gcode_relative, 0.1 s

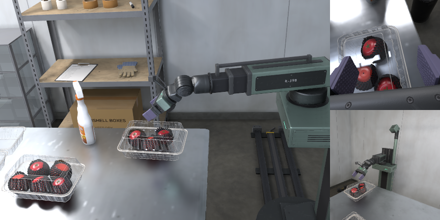R 675 82 164, 76 -10 -64, -13 -99 0, 94. Base. Camera 400 1370 913, 15 -86 -50, -99 -12 -7

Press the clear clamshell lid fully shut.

G91 G1 X0.2 Y-0.1 Z8.2 A0.0 B0.3 C0.0 S94.0
